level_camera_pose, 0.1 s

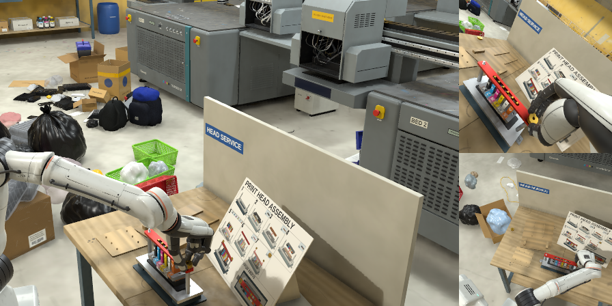R -99 908 1345, 4 100 6, 60 -7 80, 18, tips 17 46 176, 35 84 178, 9 86 178, -14 61 79, -31 59 72. Base. Camera 1055, 1 39 92, 100 -3 0
R475727586504600506560493580018t500500500i500500500m500500500r500500500l500500500 B500500500

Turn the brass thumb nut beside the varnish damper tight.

R475727586504600506560493579004t505510498i499495499m500494498l501500500
